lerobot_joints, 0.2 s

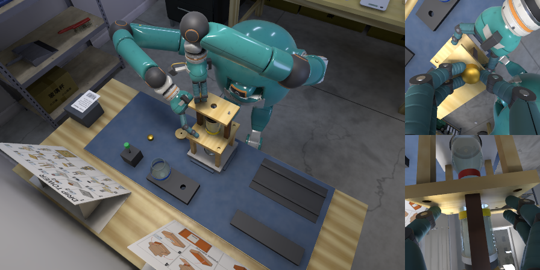R joints 124 93 -80 126 135 -43 -119, 434 -80 191, 10 77 -62, -98 18 7, 92, tips 0 -55 145, 12 55 146, -12 54 146. L joints 154 25 -68 60 -64 113 -69, 427 -97 335, 3 1 -100, -83 -55 -3, 18, tips 0 18 145, 12 -17 146, -12 -17 146. Torso joints 359. Base. Camera 913 129 943, -48 -22 -85, -37 93 -3
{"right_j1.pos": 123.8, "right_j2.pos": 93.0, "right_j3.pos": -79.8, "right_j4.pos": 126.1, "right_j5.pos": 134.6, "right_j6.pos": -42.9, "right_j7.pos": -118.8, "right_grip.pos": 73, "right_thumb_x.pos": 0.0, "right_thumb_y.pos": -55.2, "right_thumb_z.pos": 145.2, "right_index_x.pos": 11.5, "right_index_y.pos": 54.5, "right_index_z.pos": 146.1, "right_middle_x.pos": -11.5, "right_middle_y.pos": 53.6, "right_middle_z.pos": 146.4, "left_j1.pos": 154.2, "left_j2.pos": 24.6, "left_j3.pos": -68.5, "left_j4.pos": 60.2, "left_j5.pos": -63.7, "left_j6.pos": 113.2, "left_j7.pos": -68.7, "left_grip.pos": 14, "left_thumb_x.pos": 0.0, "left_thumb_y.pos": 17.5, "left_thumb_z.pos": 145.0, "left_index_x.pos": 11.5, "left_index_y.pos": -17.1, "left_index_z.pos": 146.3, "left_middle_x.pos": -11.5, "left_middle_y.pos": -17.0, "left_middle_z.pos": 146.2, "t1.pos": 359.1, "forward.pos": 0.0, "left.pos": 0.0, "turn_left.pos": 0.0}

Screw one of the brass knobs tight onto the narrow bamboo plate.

{"right_j1.pos": 123.4, "right_j2.pos": 92.7, "right_j3.pos": -80.4, "right_j4.pos": 126.4, "right_j5.pos": 133.8, "right_j6.pos": -42.7, "right_j7.pos": -118.7, "right_grip.pos": 72, "right_thumb_x.pos": 0.0, "right_thumb_y.pos": -54.5, "right_thumb_z.pos": 145.8, "right_index_x.pos": 11.5, "right_index_y.pos": 53.6, "right_index_z.pos": 147.5, "right_middle_x.pos": -11.5, "right_middle_y.pos": 54.0, "right_middle_z.pos": 146.4, "left_j1.pos": 153.4, "left_j2.pos": 25.3, "left_j3.pos": -67.5, "left_j4.pos": 61.7, "left_j5.pos": -64.3, "left_j6.pos": 112.8, "left_j7.pos": -97.2, "left_grip.pos": 2, "left_thumb_x.pos": 0.0, "left_thumb_y.pos": 0.5, "left_thumb_z.pos": 137.9, "left_index_x.pos": 11.5, "left_index_y.pos": -2.5, "left_index_z.pos": 140.6, "left_middle_x.pos": -11.5, "left_middle_y.pos": -2.5, "left_middle_z.pos": 140.6, "t1.pos": 359.1, "forward.pos": -0.1, "left.pos": 0.2, "turn_left.pos": 0.0}
